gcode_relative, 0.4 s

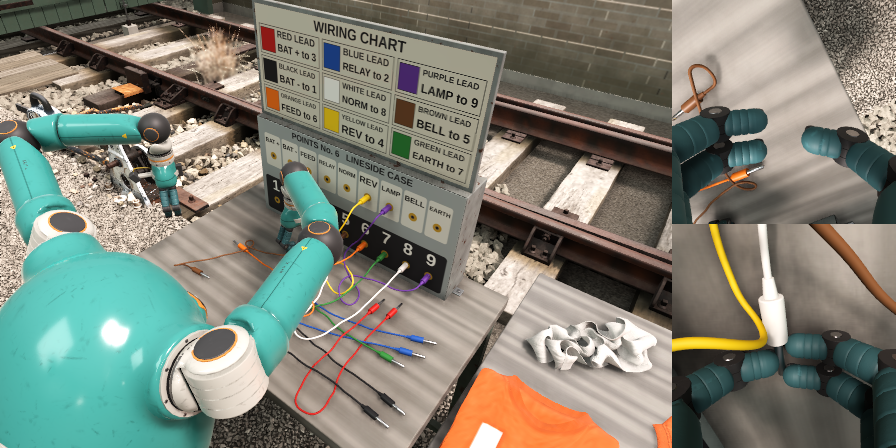R 570 83 851, -1 0 -100, -98 21 1, 3, tips 0 -12 130, 12 9 131, -12 7 131. L 377 339 974, -1 0 -100, 57 82 -1, 22, tips 0 20 130, 12 -19 131, -12 -19 130. Base. Camera -146 -602 1705, 63 48 -62, 62 -79 1

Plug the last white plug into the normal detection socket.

T1 G91 G1 X-0.8 Y4.3 Z1.3 A0.0 B0.0 C0.0 S0.0
T1 M100 (thumb) 0.0 10.8 -7.7
T1 M100 (index) 0.0 -8.1 -4.1
T1 M100 (middle) 0.0 -8.9 -5.3
T2 G91 G1 X0.0 Y0.0 Z0.0 A0.0 B0.0 C0.0 S21.4
